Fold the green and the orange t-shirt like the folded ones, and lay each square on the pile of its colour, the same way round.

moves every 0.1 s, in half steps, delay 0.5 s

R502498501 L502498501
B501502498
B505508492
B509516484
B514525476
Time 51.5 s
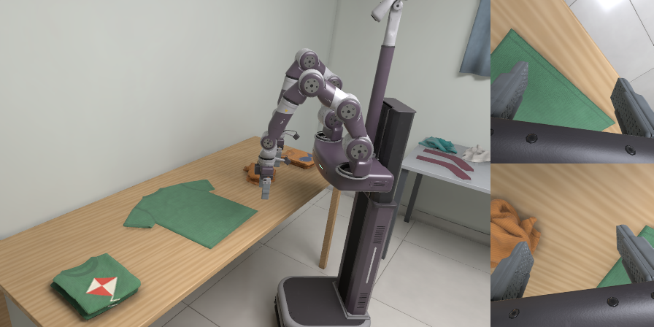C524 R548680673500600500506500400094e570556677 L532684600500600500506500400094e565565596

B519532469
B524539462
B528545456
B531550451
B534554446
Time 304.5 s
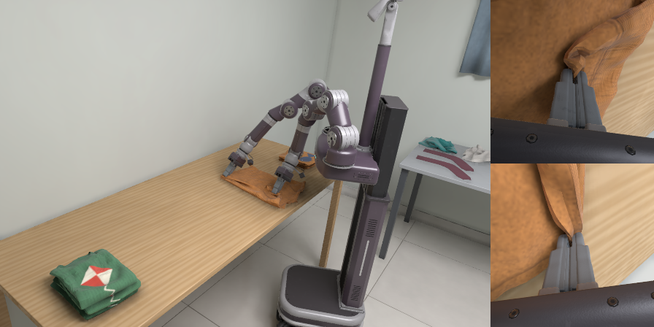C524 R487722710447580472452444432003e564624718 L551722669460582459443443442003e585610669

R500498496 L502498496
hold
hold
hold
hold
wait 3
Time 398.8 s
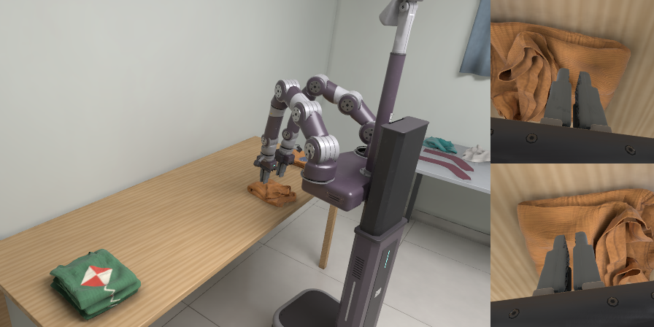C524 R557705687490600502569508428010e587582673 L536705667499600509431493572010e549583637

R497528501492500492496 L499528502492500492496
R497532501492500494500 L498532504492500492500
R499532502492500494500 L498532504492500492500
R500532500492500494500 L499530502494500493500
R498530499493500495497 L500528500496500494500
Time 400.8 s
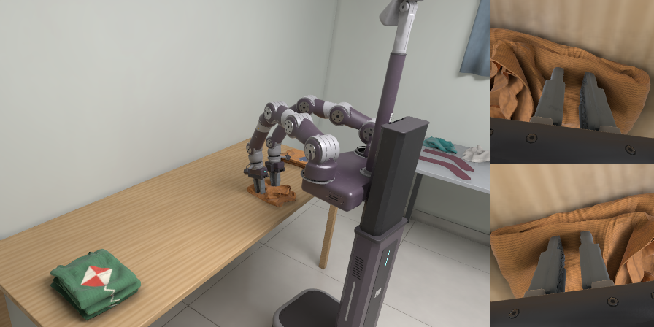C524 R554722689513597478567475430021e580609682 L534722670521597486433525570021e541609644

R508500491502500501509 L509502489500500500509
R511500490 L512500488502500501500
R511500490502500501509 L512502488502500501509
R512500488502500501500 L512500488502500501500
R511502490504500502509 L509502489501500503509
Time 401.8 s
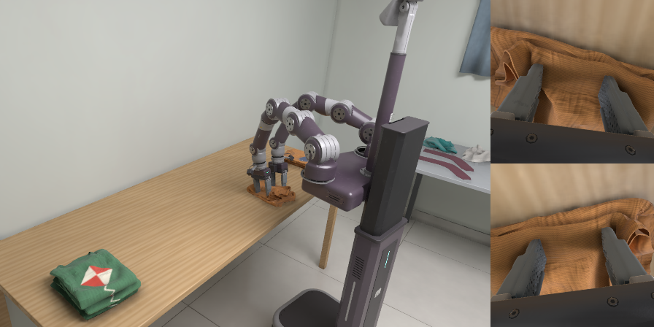C524 R558721685512597479568477430072e580604680 L538721666520597488432523570073e542604643

R508502491502500501506 L508502491502500501506
R508502491 L508502491
R507500494500500500500 L508502492
R507500494
hold
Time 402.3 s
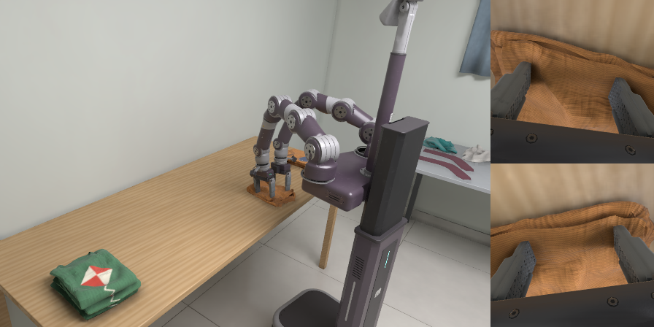C524 R560721683508598483568483429089e581601679 L540721664516598491431517571089e544601643

hold
hold
R503496497500500500500 L504496495500500500500
R503490497500500500497 L502490495500500500497
R501482498502500501500 L502484496502502501500
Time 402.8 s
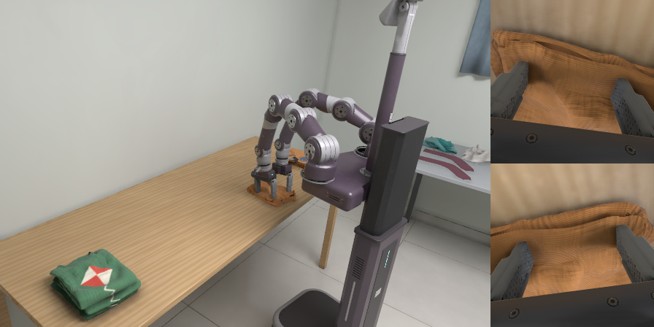C524 R561721682507599484568484429094e581600678 L540721663515599493431516571094e544600643

R501474498 L501476498
R501470498503500503500 L502472501502500501500
R500470500 L500470500503500503500
R502476501501498503500 L501476498
R500482500502498501496 L500480500501500503496
R497488503502500501500 L498488504502500501500
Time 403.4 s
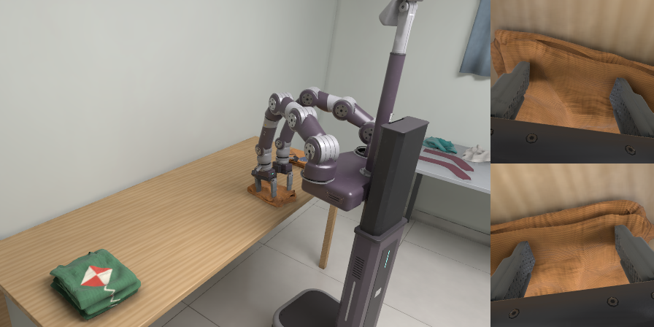C524 R561719682506599485568485429091e581598677 L541718662514599494432515571091e545598642

R493492506502500501494 L494492508502500501495
R490494513 L488494512
R486496518502500501495 L482496516502500501494
R480496522 L478496521
R476494525501500503494 L476496525501500503495
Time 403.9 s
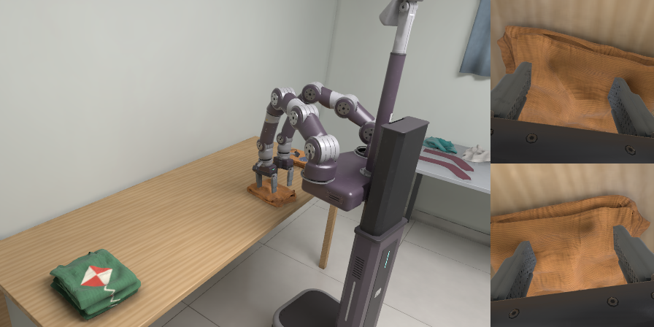C524 R561713682504599487569488429087e583592676 L540712663512599495431512572087e546592640

R473494527 L475496528
R472496529502500501495 L472496529501500503495
R471496531 L472496529
R472496529502500501495 L471496531502500501495
R472496529 L473496527
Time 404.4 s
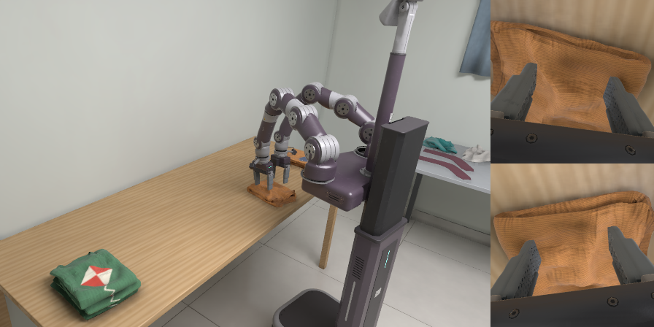C524 R556712687503599488569489429070e583592677 L536711667512599496431511572071e545593640

R475496526501500503495 L474496526502500501494
R479498523 L477496523
R481496518502500501494 L483498519502498501495
R488498512502500501500 L487498514
R492498508 L492498508
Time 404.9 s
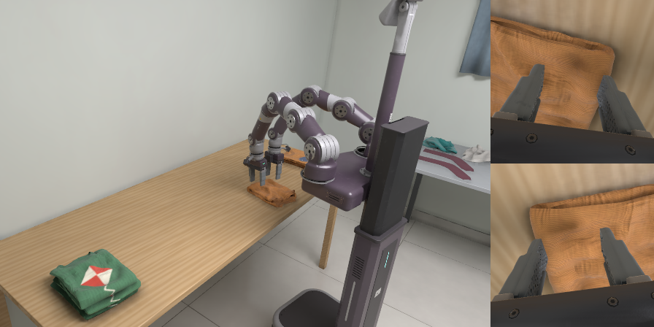C524 R549711695503599489569490429061e582596679 L528711675511599497431510572061e542597641

hold
hold
R501498498
hold
hold
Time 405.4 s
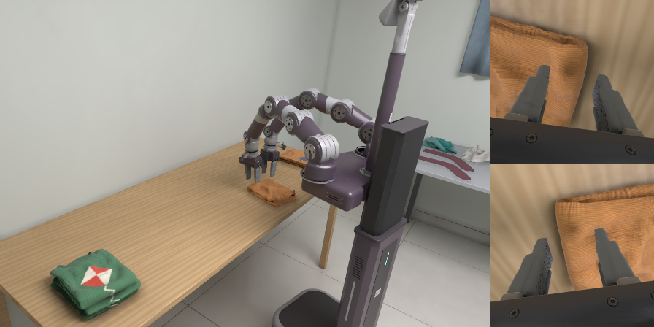C524 R544711700502599489570491429050e582600681 L523711681511599498431509571050e540601642

R500502500 L502502501
R501504498 L502506501
R503510499 L503510499
R503516499 L502514496
R503520499 L502520496
R503522497500500500497 L503522499500500500497
R501524498 L503524499
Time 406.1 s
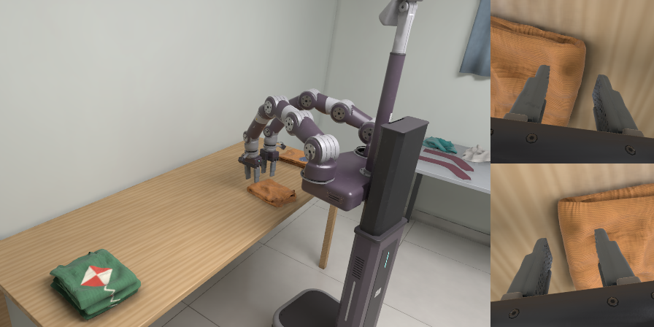C524 R543711701502599490570491429050e582601681 L523711681511599498431509571050e540602642

R503526499 L503526497
R503526497 L502524496
R503524497 L503524499
R502522496 L503520499
R503518499 L503518499
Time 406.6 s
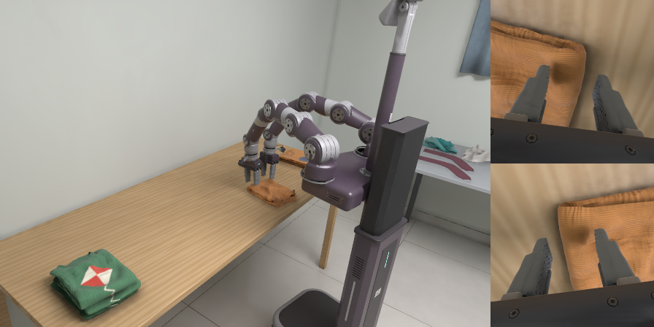C524 R544715700502599489569491429047e581605682 L523715681511599498431509571049e540606643

R503512499 L501512498
R503506499 L501508498
R501504498
R501504498500500500494 L502504496500500500494
R503502497498500499500 L504504495
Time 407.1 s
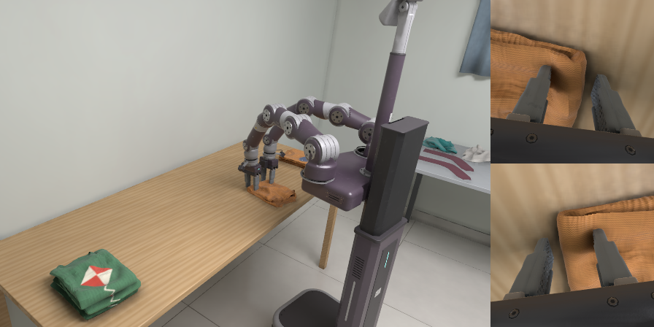C524 R544722700502599489569491429047e580611682 L524722681511599498431509571047e539611644

R504502495498500499495 L504502495498500499495
R506502496 L504504495
R506502496499500497495 L504504495498502499494
R507502494 L505502493
R508502492498500499495 L505502493500500500495
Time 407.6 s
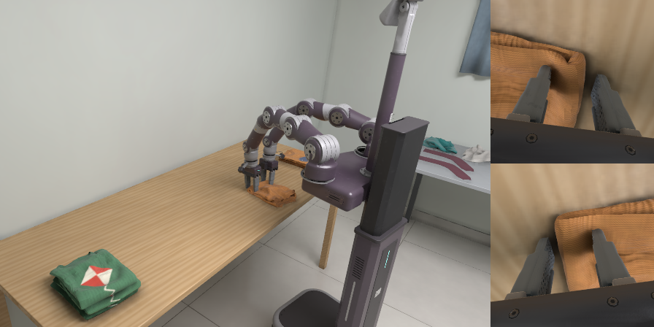C524 R544724700502599489569491429041e580613683 L524724681511599497431510571041e539613644

R508502492 L508502492
R508502492499500497494 L508504492499500497495
R508502492 L506504492
R507504494498500499494 L506504492498500499494
R508502492498500499500 L508502491498500499500
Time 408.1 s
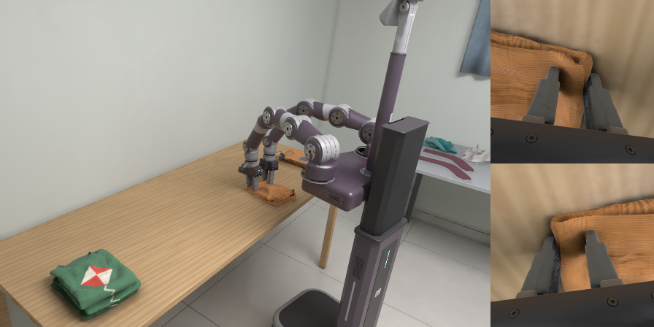C524 R545724700504599488569489429031e580613683 L524724680512599496431511572030e540613644

R508502492499500497495 L508504492498500499494
R508502492 L506504492
R507504494498500499493 L506504492498500499493
R507504494498500499493 L505504493499500497493
R507506494498500499495 L505506493499500497495
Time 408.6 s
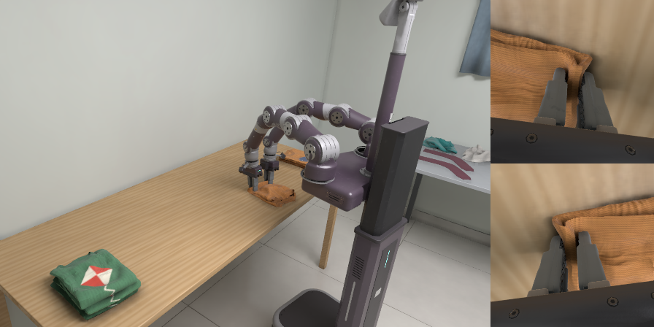C524 R546724698504599487569488429017e580612683 L525723679513599495431513571017e540612644

L505506493498500499495
hold
hold
hold
hold
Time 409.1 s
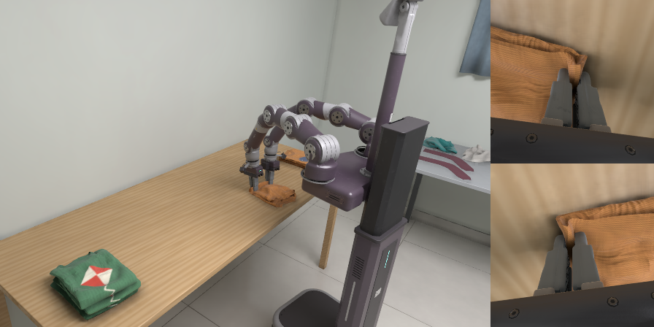C524 R546723698505599486569487429009e580612682 L526723678514599495431513571009e540612644

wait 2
R502500496 L502504495
R502496496502500501500 L502498495502500501500
R504490495505500504500 L502492495503500503500
R504480495507498505500 L503484493504502506500
R503472497508498506500 L504474495506502507500
R503466497508500508500 L503466497508500508500
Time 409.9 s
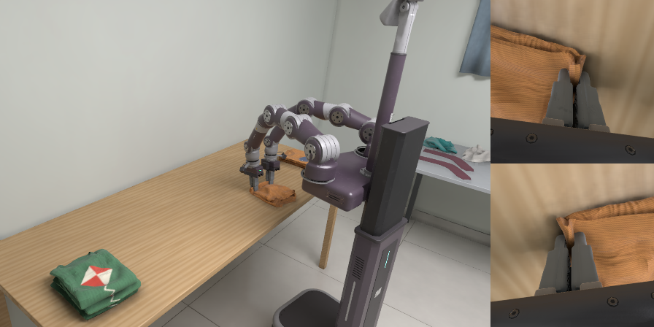C524 R547723697505599486569486429008e580612683 L527723678514599494431514571008e540611644

R503464497509500508500 L503464497509500508500
R502462496509500508500 L503464497509500508500
R501464498509500508500 L502464496509500508500
R501464498509500508500 L501466498509500508500
R503466499509500508500 L501466498509500508500
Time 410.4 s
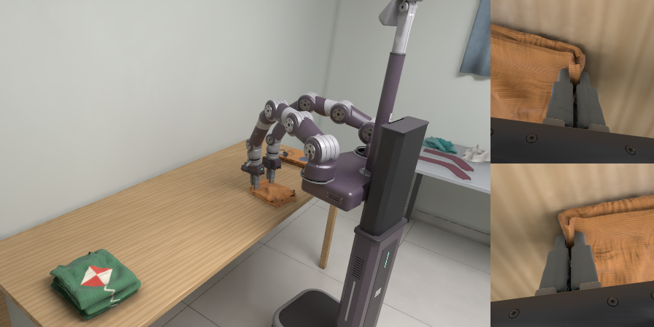C524 R547719697501600491569492428007e581605681 L527719677510600498431508572008e541606643

R503468499507500509500 L503466499509500508500
R501468498507500509500 L503466499509500508500
R501466498509500510500 L500466500509500508500
R501464498510500511500 L500466500510500507500
R501464498510498511500 L501464498512500507500
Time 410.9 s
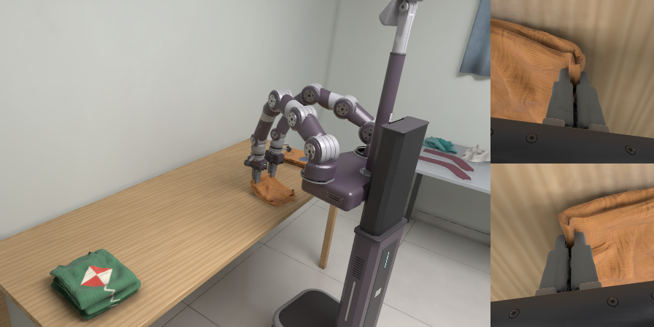C524 R548710696493600499569504428007e583594678 L527710677502600507431496572008e544594640

R501464498509498510500 L501464498513500510500
R503464499508500512500 L501464498511500509500
R503464499510500513500 L502464501511500509500
R502464501510500511500 L502462501512502507500
R501464498509498510500 L501464498514502508500
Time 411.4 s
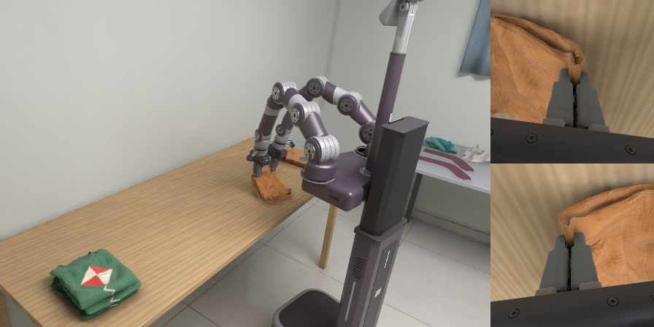C524 R548702696485599505568514429007e587585675 L527702677496599515431486571008e546585637

R501464498508498512500 L499464497514500508500
R501464498508500512500 L501464498512500507500
R501464498508500512500e524482484 L503464499510500507500e506486492
R500464500508498512500e523482486 L500464500512502507500e509474484
R499464502509498510500e521482487 L500464500511502509500e511476481
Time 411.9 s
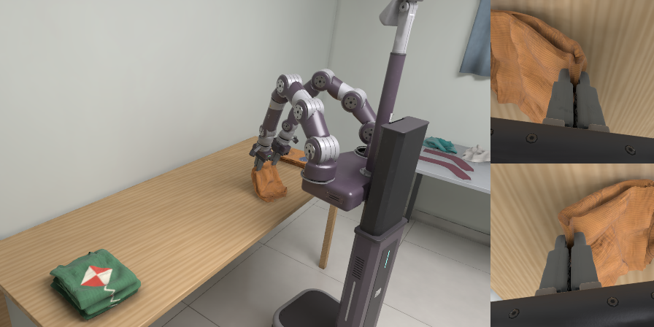C524 R548692697474596514567528431007e591576672 L527692677487596527434472569008e550576632

R499460502509498510500e520478489 L499460502514502508500e511476479
R499458502510498513500e521478487 L497460501514500508500e511476479
R498458504510498513500e522476490 L497458501514502508500e510476478
R498458504510498513500e522478490 L497458503513502510500e510478478
R497458503510498513500e522480490 L496458505513502510500e510480478
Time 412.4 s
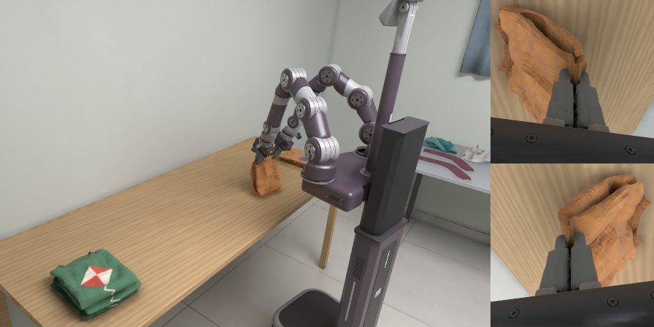C524 R547683697464591520564540434007e597570668 L527683677481591537436460566007e553569627

R497460503510498513500e522482490 L496460505512502507500e509482480
R497464503508498512500e518484493 L496462505512502507500e508482482
R496466505506500511500e516486494 L497466503512500507500e507486484
R497470503507500509500e515488496 L497470503510500507500e506488485
R497476503506498507500e513492495 L498474504508502506500e506490487
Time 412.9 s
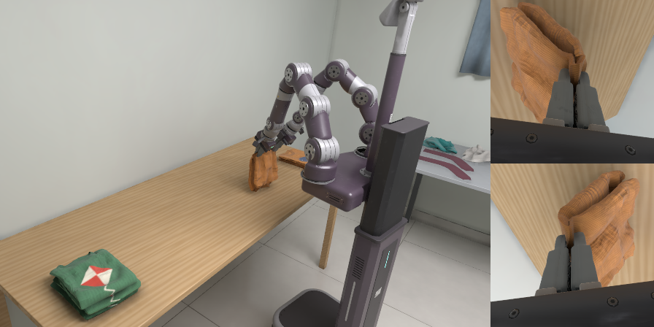C524 R547672698454585527560552439007e603563665 L526672678475585547441448562007e556563622

R499482502504498506500 L499482502e503494493
R500488500503500503500 L500488500504500502500e502496496
Le501498498
R501496498
hold
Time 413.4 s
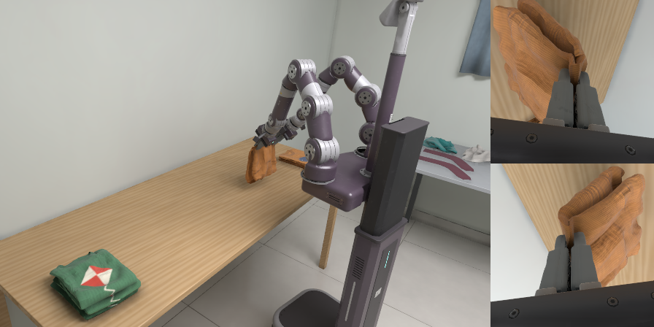C524 R545664699446578531555561443007e608559663 L525664679470578555445439557007e558559617

hold
hold
L501498498
hold
hold
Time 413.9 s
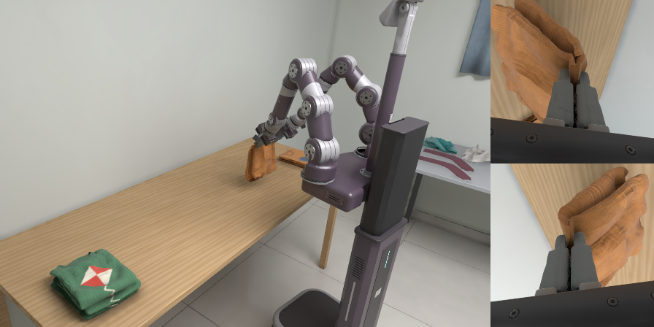C524 R545662699444577532554563444007e609558662 L525662679470577557446437556007e558558615

hold
hold
hold
hold
B500497501
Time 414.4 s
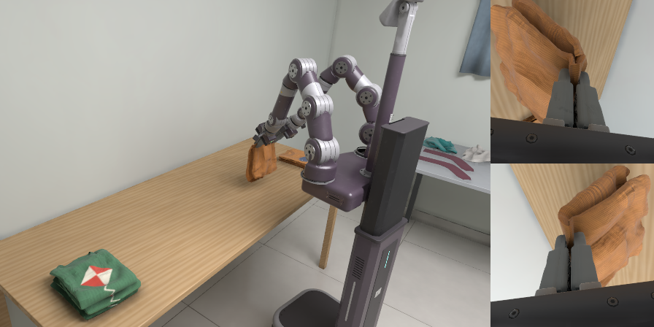C524 R545662699444577532554563444007e609558662 L525662679470577557446437556007e558558615

B501490502
B501481503
B502473504
B502466506
B503459507
B503452508
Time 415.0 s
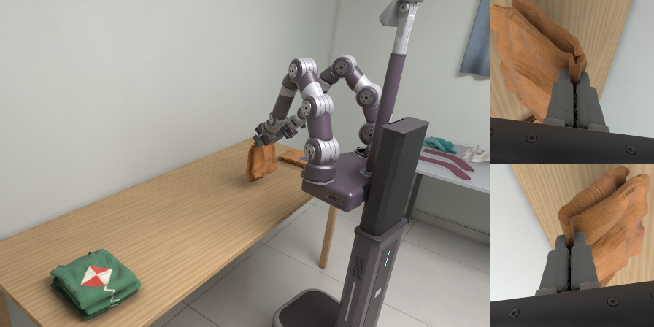C524 R545662699444577532554563444007e609558662 L525662679470577557446437556007e559558616

B504445509
B504440510
B505436511
B505433512
B505429512
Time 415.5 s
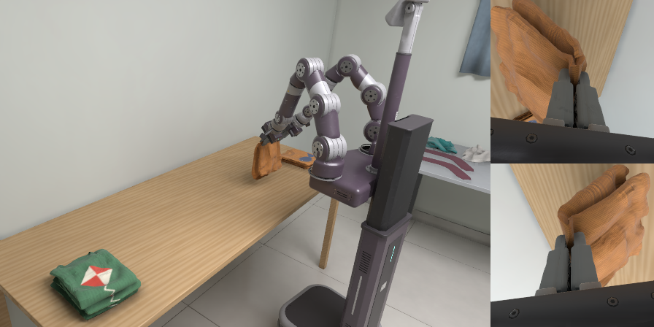C524 R553662709444577531555563445007e618558673 L533662689469577556445437555007e568558625

B505427513
B506426513
B506426513
B505427512
B505429512
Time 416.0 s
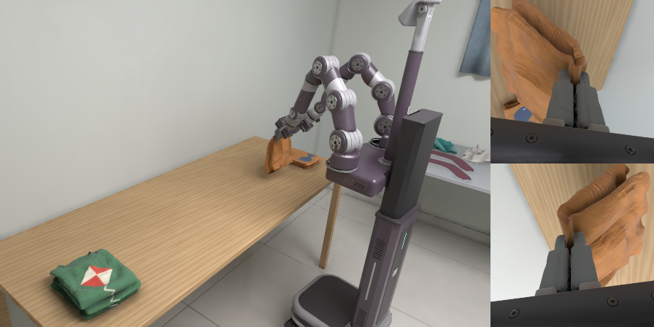C524 R570662730443577529557563447007e636558697 L551662709467577555443437553007e588558647

B505431512
B505434511
L499498497502500501500 B505438510
B504443510
B504450509
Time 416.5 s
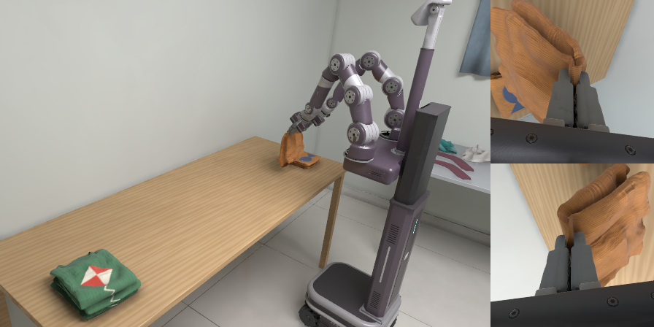C524 R590662757441577526560563450007e657558726 L571662735464577553440437550007e611558675

B503456508
B503463506
B502470505
B501479504
B501487502
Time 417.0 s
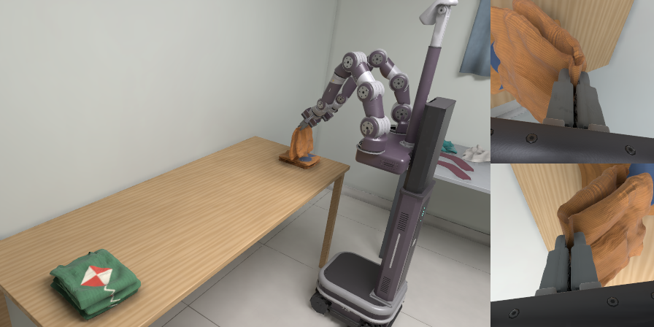C524 R606662781440577524561563452007e674558753 L588662759462577552439437548007e630558699

B500494501
hold
hold
hold
hold
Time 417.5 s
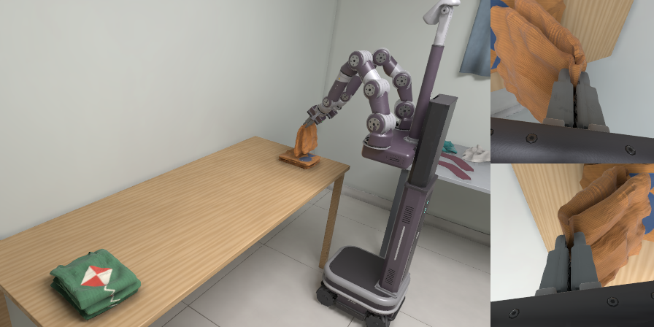C524 R614662794440577523562563454007e683558767 L597662771461577551438437546007e640558713

hold
hold
hold
hold
hold
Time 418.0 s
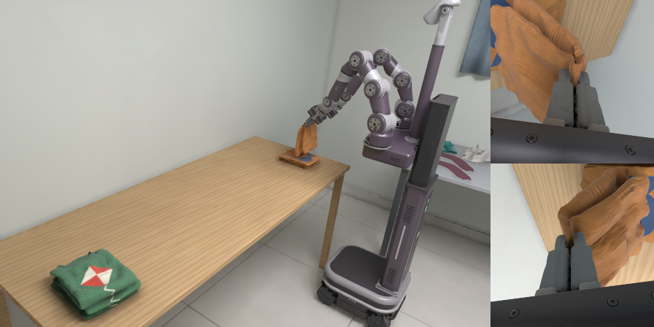C524 R614662794440577523563563454007e684558768 L597662772461576551438437546007e641558714

hold
hold
hold
hold
hold
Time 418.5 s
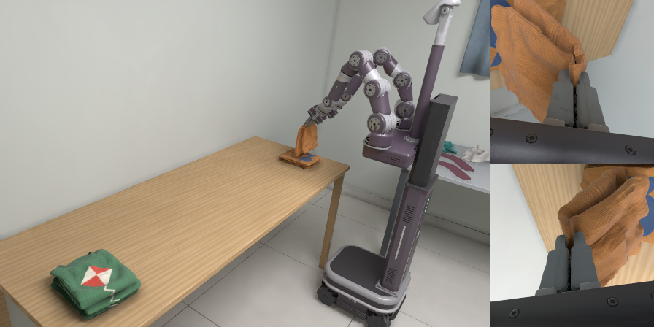C524 R614662794440577523563563454007e684558768 L597662772461576551438437546007e641558714

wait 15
R497498503 L497498503
R491498507502500501500 L491498507501500503500
R479498513503500503500 L479498513
R470498519 L470498518503498503500
R461500524502500505500 L459500524504498506500
R454498530504500506500 L452500529504498506500
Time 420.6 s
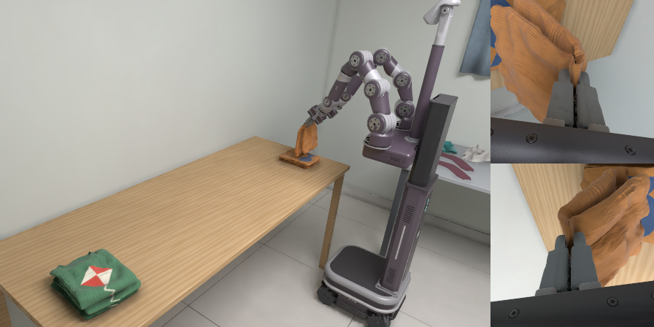C524 R614662794440577523563563454007e684558768 L597662772461576551438437546007e641558714

R448498534506500507500 L448500534503498508500
R445498535506500507500 L445498535505498509500
R443498536506500507500 L443498536505498509500
R442498538508500508500 L440498537505498509500
R442498538508500508500 L442500538505498509500
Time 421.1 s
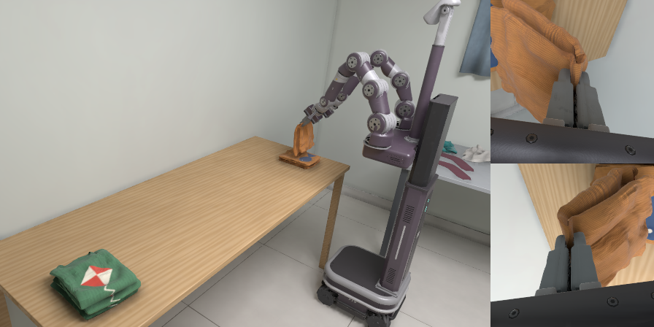C524 R608662799438575524561565455007e680561771 L591662776459575552439435545007e638560716

R445500537505500509500 L445500535505498509500
R450500535505500509500 L449500532505498509500
R456500531506500507500 L454500530505500509500
R463500525504500506500 L463500525504500506500
R470500519504502506500 L472500520505500504500
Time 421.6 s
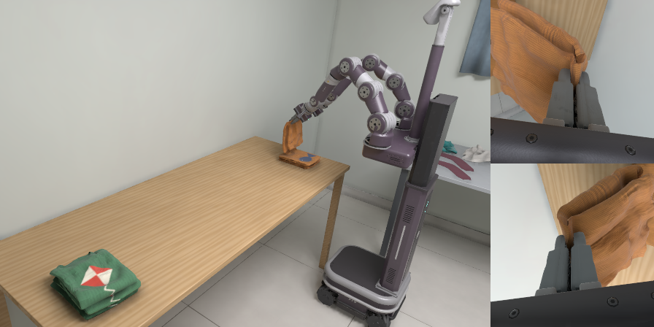C524 R593663808435571527558570458007e672568775 L576663786454571553443430543007e631568722

R478502516 L478504515505498504500
R484508512505500504500 L482508512504498506500
R486514511 L484514511
R487520510503500503500 L486518511503500503500
R487522510502500505500 L487522510503500503500
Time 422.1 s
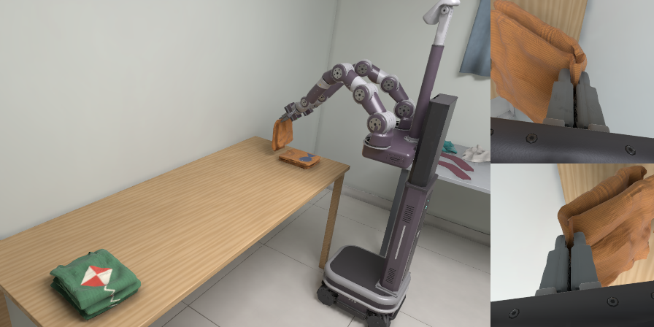C524 R579664817431566529554574460007e666577779 L562664794449566555447426540007e625576726

R489524510502500505500 L488524508503500503500
R491524507503500503500 L491526507503500503500
R493524506 L493524506
R497518503 L497518503503500503500
R499514502501500503500 L500514500
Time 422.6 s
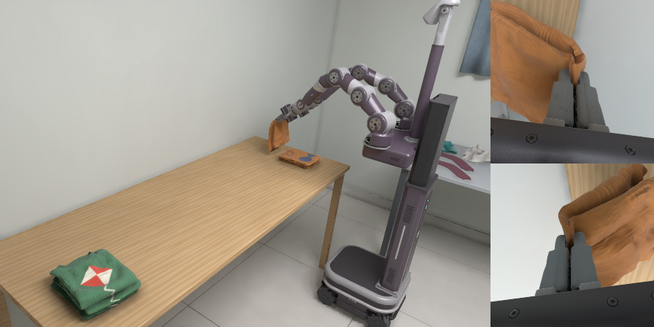C524 R574667820429564531552576462007e662583781 L558666798447564556448423538007e622582728

R503510497 L503510497
R509508493 L509506493
R516504488 L516504488
R523502482501498503500 L522504484
R527502479 L527502479502502501500
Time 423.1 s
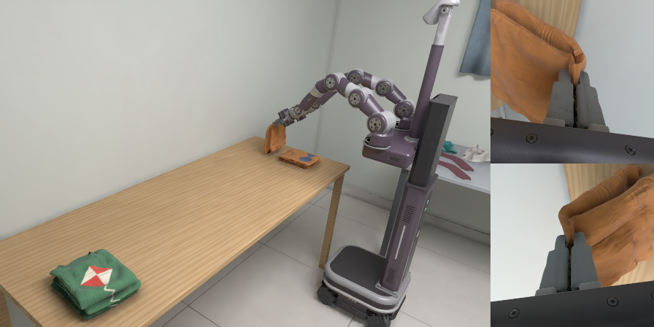C524 R571674823428562532550578463007e659590783 L554674800446561557450421537007e619589731

R530502476 L530502476
R534502473 L534502473
R536502472498498499500 L535502474501500498500
R537502475 L538502473
R537504475 L538504473500502500500
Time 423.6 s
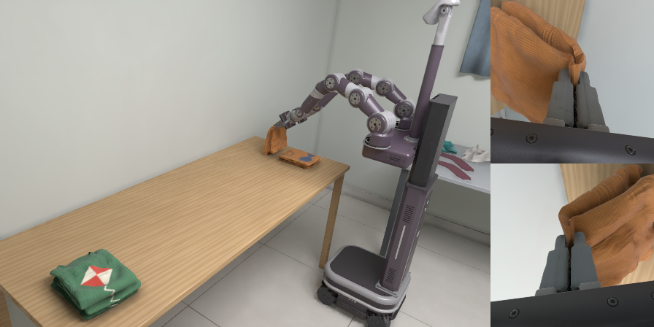C524 R574676821427560532549579463007e660590783 L557676798445561558451421537007e620589731

R535504474 L535506474
R531506474 L532506477
R527508477501498503500 L529506478
R527510479 L527510479502500501500
R528512480 L526512481
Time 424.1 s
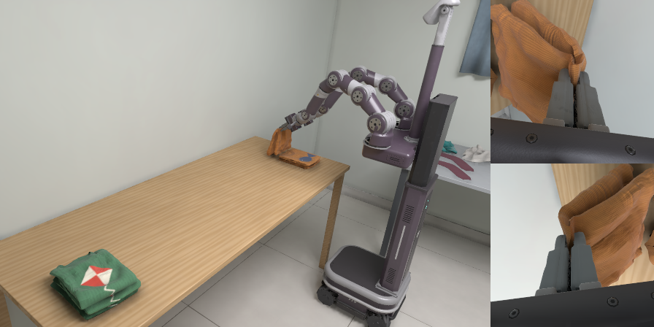C524 R582677814427561531549579463007e662585780 L565677792446561558450421536007e622584729

R528514480499500502500 L526514481502502501500
R527516479 L528518480502502501500
R527518479501498503500 L527520479
R526520481 L527520479502500501500
R526522481501498503500 L526520481504500502500
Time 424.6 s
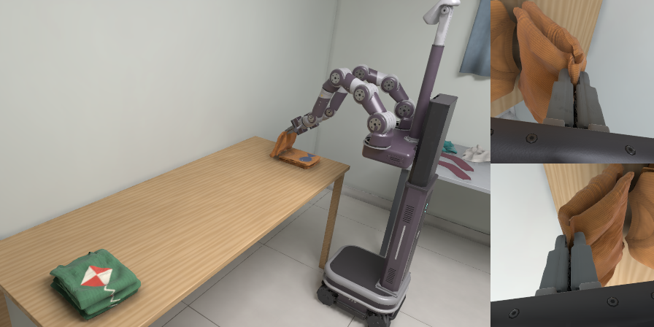C524 R590680809426560530549579464007e664583778 L574679786447561559451421537007e625582728

R526522481 L526522481504502502500
R526524481501498503500 L526524481
R524522480501498503500 L526524481502502501500
R523522482 L523522482
R522522484499498502500 L522522484504500502500
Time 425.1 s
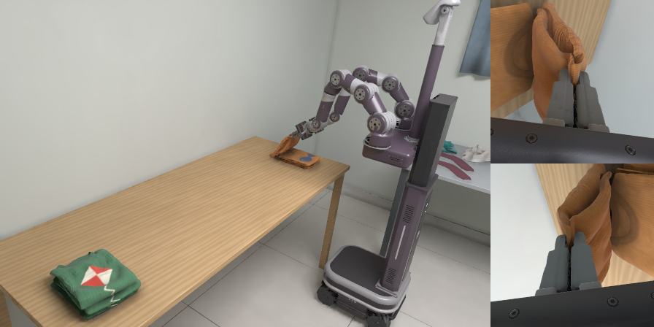C524 R597684803425559530548580464007e663585777 L580684781447560560452420536007e625584729

R522524484500498504500 L522522485
R522526485 L522526485501502503500
R522526485501498503500 L520526485501502503500
R520526485501498503500 L520526485504502502500
R520526485 L520528485
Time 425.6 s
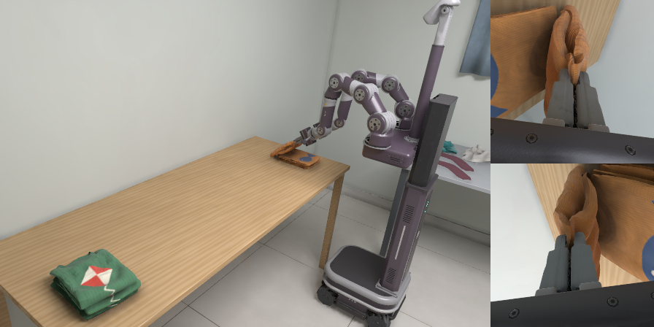C524 R603691799424558529547581465007e662589776 L586691776447558562453419536007e625589731

R517526486501500503500 L517526486504500502500
R517524486501498503500 L517524486
R516520488501498503500 L516518488
R516516488e499514502 L518516488501502503500e495524511
R516514489 L516514488
